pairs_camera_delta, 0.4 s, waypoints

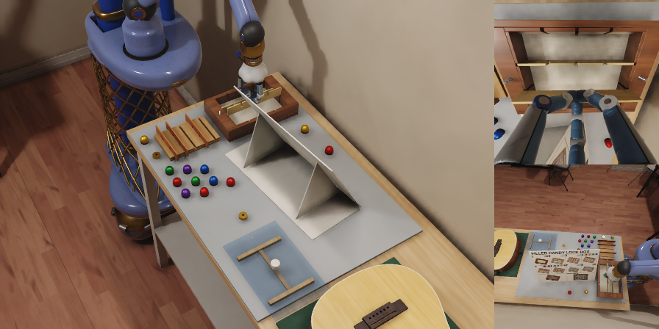R 22 -222 2032, 3 67 74, 100 -2 -2, 0, tips 0 -6 145, 5 3 145, -9 6 146. Base. Camera 1441, 0 -68 -73

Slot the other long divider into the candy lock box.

position x=+1 y=+28 z=+29 rotation rx=-0.5 ry=-0.4 rz=-0.4 grip=+29 thumb thumb_x=+0 thumb_y=+23 thumb_z=-16 index index_x=-28 index_y=-16 index_z=-25 middle middle_x=+30 middle_y=-18 middle_z=-27 | base forward=+0 left=+0 turn_left=+0.0
